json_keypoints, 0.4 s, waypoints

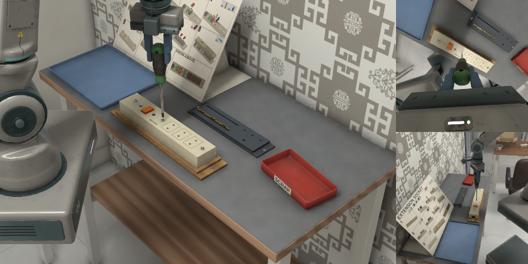R 325 269 231, 0 0 -100, 97 -24 0, 31. Base. Camera 434 -976 951, -1 80 -60, 100 1 -1
{"arm": {"points": [325.1, 269.1, 351.5, 300.2, 275.2, 231.5, 349.5, 262.9, 231.4]}, "base": [0.0, 0.0, 0.000]}

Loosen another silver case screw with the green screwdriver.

{"arm": {"points": [325.1, 270.2, 352.2, 317.7, 289.8, 232.2, 332.4, 250.8, 232.1]}, "base": [-0.1, 0.0, 0.000]}
